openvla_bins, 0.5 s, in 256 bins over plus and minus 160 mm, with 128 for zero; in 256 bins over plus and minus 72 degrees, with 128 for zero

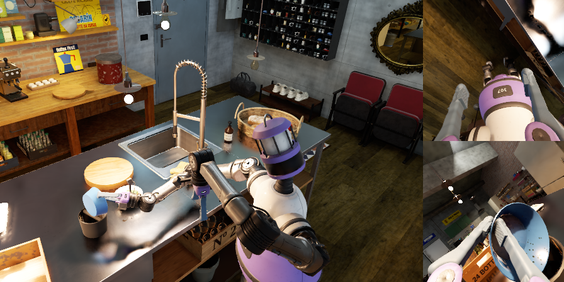R -485 237 1486, -93 -20 -29, -35 43 83, 2. L -45 242 1257, -5 86 51, -29 -50 82, 100. Camera 1190, 5 -86 -51

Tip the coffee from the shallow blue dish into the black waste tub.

113 135 106 156 138 113 0 128 128 128 128 128 128 255
